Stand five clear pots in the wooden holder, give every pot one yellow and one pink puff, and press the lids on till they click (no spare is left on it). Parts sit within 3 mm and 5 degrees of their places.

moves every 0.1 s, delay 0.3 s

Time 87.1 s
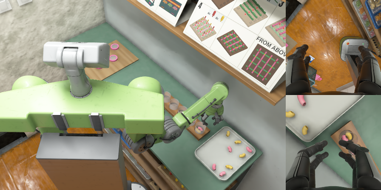C551 R592812454499600500401499511028t518478647i518522646m482523646r482478647e528768416 L360816462500600500600500497126t518574647i518426647m482426647r482574647e401777402

R532510486500526499500
R521509491500517498500
R509506495500509498500
R502501498
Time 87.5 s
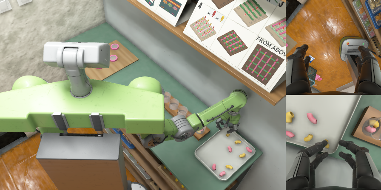C551 R610817447499600500417499556028t518478647i518522646m482523646r482478647e541767417 L360816462500600500600500497126t518574647i518426647m482426647r482574647e401777402

hold
hold
hold
hold
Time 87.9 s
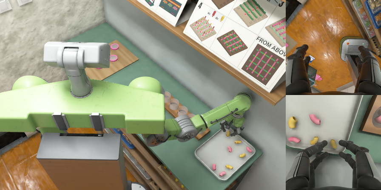C551 R613818446500600500422500563028t518478647i518522646m482523646r482478647e543768417 L360816462500600500600500497126t518574647i518426647m482426647r482574647e401777402

R500509499500501500500
R501517498500502500500
R501519498500502500500
R500515499500502500500t500503500i500498500m500498500r500503500
R499510499t500505500i500495500m500496500r500505500
